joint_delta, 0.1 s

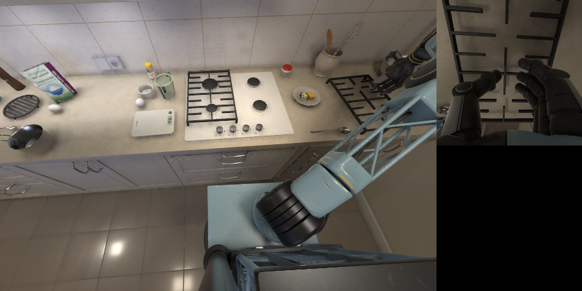R joints 59 58 21 49 -13 68 40, 668 -701 95, 14 -2 -99, 9 -100 3, 30, tips 0 -28 176, 30 26 178, 0 26 178, -30 25 178. Torso joints 486. Base. Camera 6 200 713, 49 -2 -87, -5 -100 0

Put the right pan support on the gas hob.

R501499499510500491502498t500500500i500499500m500499500r500499500 B500500500
